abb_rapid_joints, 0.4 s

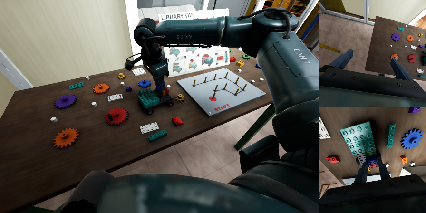R joints 103 37 -101 93 -88 96 -41, 497 -210 78, 2 -22 -98, 100 10 0, 30. L joints 16 105 29 112 107 -94 28, 369 401 340, 56 1 -83, 0 -100 -1, 110. Torso joints 230. Base. Head -24 46. Camera 103 -33 399, 64 -28 -72, -41 -91 0
T_ROB_R: MoveAbsJ [102.7,36.8,-101.2,93.4,-88.5,95.6,-40.6], vmax, fine, tool0;
T_ROB_R: g_MoveTo 30.2;
T_ROB_L: MoveAbsJ [16.0,105.3,29.2,111.7,106.9,-94.1,28.2], vmax, fine, tool0;
T_ROB_L: g_MoveTo 110.0;
Set_torso [229.7];
Set_base [0.0,0.0,0.0];
Set_head [-24.1,45.9];

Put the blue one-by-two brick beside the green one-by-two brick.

T_ROB_R: MoveAbsJ [103.0,33.9,-102.7,92.9,-90.1,97.8,-38.7], vmax, fine, tool0;
T_ROB_R: g_MoveTo 19.3;
Set_base [0.1,0.0,0.0];
